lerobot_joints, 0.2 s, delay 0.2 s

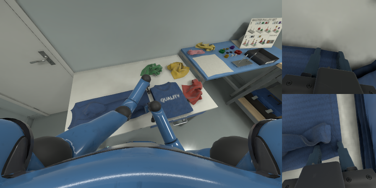R joints -25 -7 117 -4 -90 9, 427 -68 822, 33 9 -94, 26 -97 0, 40. L joints -27 36 58 -13 -78 43, 654 -19 822, 33 8 -94, 26 -97 1, 40. Torso joints 659. Base. Head 0 57. Camera 100 0 1572, 54 0 -84, 0 -100 0
{"right_j1.pos": -25.1, "right_j2.pos": -7.4, "right_j3.pos": 117.2, "right_j4.pos": -3.5, "right_j5.pos": -89.9, "right_j6.pos": 9.5, "right_grip.pos": 43, "left_j1.pos": -26.9, "left_j2.pos": 35.8, "left_j3.pos": 57.5, "left_j4.pos": -13.2, "left_j5.pos": -78.3, "left_j6.pos": 43.1, "left_grip.pos": 42, "t1.pos": 659.3, "forward.pos": 0.0, "left.pos": 0.0, "turn_left.pos": 0.0, "pan.pos": 0.0, "tilt.pos": 57.3}

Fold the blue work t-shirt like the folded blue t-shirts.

{"right_j1.pos": -24.8, "right_j2.pos": -7.1, "right_j3.pos": 115.8, "right_j4.pos": -3.4, "right_j5.pos": -88.9, "right_j6.pos": 9.3, "right_grip.pos": 43, "left_j1.pos": -26.6, "left_j2.pos": 36.6, "left_j3.pos": 54.6, "left_j4.pos": -13.2, "left_j5.pos": -76.3, "left_j6.pos": 43.2, "left_grip.pos": 42, "t1.pos": 659.1, "forward.pos": 0.0, "left.pos": 0.0, "turn_left.pos": 0.0, "pan.pos": 0.1, "tilt.pos": 57.3}
